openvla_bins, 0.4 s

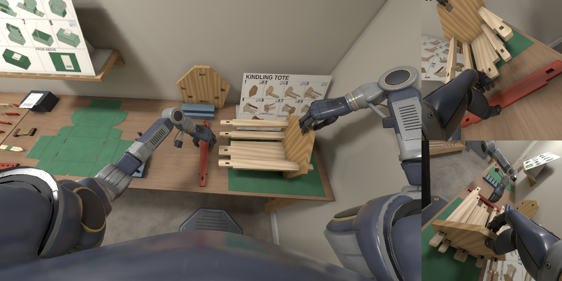R 367 -45 575, -3 49 87, -99 -10 2, 12, tips 15 32 124, 25 59 125, 7 60 125, -10 42 56, -22 42 51. L -33 25 763, 0 50 87, -100 -3 2, 46, tips 15 -16 124, 21 -77 125, 4 -77 125, -12 -78 122, -28 -80 110. Base. Head 4 60. Camera 1605, 0 -50 -87

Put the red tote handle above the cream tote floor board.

128 128 128 128 128 128 1 128 128 128 128 128 128 128 128 128 128 128 128 128 128 128 129 130 131 128 129 130 124 128 128 128 128 128 128 128 128 128 128 128 128 128 128 128 128 128 128 128 128
